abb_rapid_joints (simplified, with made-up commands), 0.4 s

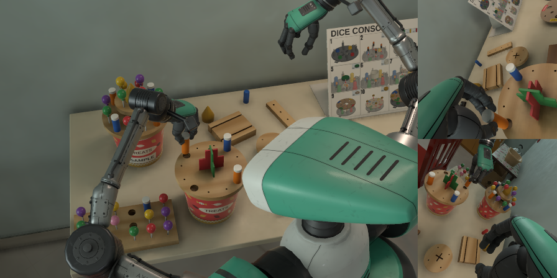R joints 143 72 -91 82 124 -99 -38, 478 -370 357, -1 0 -100, 49 87 -1, 22, tips 15 28 125, 24 65 126, 7 65 126, -10 40 66, -22 40 59. L joints 110 30 -72 91 103 -74 -13, 530 -22 236, 1 0 -100, -24 97 0, 12, tips 15 -33 124, 24 -60 125, 6 -60 124, -10 -43 56, -22 -42 51. Torso joints 143. Base. Camera -137 486 1126, 51 -45 -73, -66 -75 0
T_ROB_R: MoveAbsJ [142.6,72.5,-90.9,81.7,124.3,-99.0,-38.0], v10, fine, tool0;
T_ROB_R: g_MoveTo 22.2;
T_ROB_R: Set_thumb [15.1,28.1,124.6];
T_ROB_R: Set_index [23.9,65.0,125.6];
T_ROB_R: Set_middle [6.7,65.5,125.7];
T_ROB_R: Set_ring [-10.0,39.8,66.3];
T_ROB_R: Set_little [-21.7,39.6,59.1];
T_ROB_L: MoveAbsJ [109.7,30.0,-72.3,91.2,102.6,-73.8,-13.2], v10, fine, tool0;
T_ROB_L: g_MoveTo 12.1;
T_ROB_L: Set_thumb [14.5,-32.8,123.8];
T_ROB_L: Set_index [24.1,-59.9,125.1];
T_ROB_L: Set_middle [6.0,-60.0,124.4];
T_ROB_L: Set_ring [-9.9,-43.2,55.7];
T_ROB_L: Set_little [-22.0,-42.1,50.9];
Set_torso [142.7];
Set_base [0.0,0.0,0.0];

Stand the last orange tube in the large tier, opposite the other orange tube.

T_ROB_R: Set_middle [6.7,65.0,125.7];
T_ROB_R: Set_little [-21.0,39.7,58.7];
T_ROB_L: MoveAbsJ [107.8,31.3,-71.7,92.1,103.3,-72.2,-13.7], v20, fine, tool0;
T_ROB_L: g_MoveTo 0.0;
T_ROB_L: Set_thumb [16.6,-45.6,119.8];
T_ROB_L: Set_index [22.6,-52.8,122.9];
T_ROB_L: Set_middle [5.7,-55.8,122.6];
T_ROB_L: Set_ring [-10.1,-42.8,55.8];
T_ROB_L: Set_little [-21.3,-41.2,51.6];
